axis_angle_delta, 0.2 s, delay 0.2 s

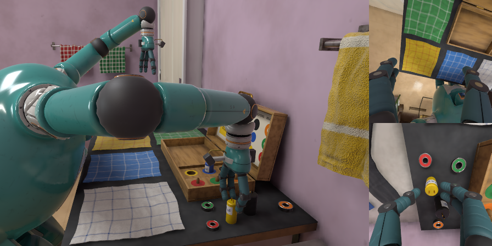R 455 -444 64, 1 1 -100, 21 98 1, 40, tips 0 -29 146, 12 28 147, -12 28 146. L 468 241 347, 0 0 -100, 0 -100 0, 126, tips 0 75 145, 12 -74 147, -12 -74 147. Base. Camera 80 -899 413, 44 86 -25, 89 -45 2

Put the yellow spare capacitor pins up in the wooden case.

right position: 0.0 0.0 -1.1; gripper: 4.0; thumb: 0.0 0.0 0.0; index: 0.0 0.1 0.0; middle: 0.0 0.0 0.0
left position: 0.0 0.0 0.0
base: 0.0 0.0 0.0
